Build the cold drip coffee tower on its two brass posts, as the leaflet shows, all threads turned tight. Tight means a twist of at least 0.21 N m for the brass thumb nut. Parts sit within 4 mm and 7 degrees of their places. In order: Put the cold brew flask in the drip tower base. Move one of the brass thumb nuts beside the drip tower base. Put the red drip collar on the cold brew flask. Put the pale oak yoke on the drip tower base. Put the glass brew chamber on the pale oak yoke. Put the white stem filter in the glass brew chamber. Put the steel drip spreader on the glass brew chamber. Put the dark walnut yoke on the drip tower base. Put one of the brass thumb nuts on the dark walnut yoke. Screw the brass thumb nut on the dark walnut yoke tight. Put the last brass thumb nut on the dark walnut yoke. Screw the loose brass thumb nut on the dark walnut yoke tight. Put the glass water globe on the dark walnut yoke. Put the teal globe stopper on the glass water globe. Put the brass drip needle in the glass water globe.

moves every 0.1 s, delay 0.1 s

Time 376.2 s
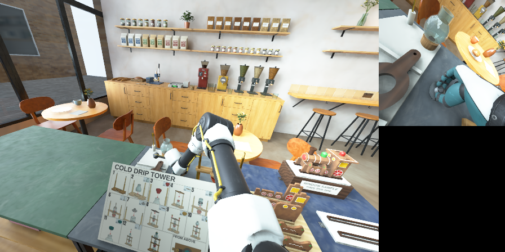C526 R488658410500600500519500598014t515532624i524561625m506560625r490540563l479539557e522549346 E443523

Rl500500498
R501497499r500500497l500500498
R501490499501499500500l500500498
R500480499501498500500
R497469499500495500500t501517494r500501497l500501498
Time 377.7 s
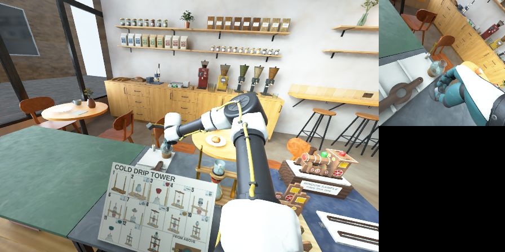C526 R475610412500600500477500597013t515532624i524560625m506559626r490542556l478542551e541532339 E443523

R492471499500493500500
R496483499
R499493499500499500500
hold
hold
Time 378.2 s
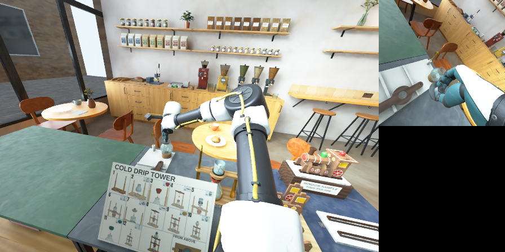C526 R473600413500600500469500595013t515532624i524560625m506559626r490542556l478542551e539526337 E443523

hold
hold
R500498497
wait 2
R501498498
Rt498516495r499501500
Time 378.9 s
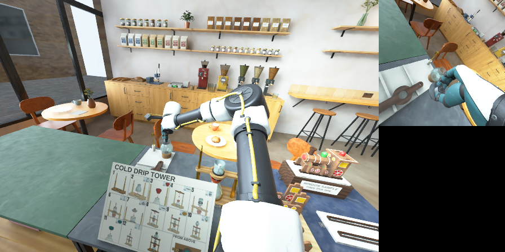C526 R473600412500600500469500595013t515532624i524560625m506559626r490542556l478542551e539526337 E443523

hold
B499500496
B496500485
B493500468
B490501453
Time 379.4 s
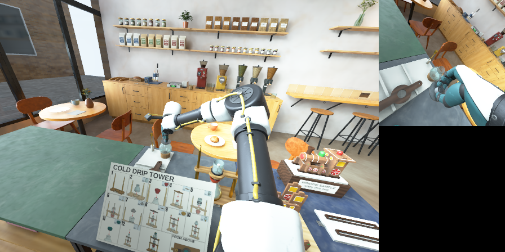C526 R473601412500600500469500595013t514532624i523560625m506559626r490543556l478542551e541526337 E443523

B486501440
B484501433
B484501430
B484501430
B486501438
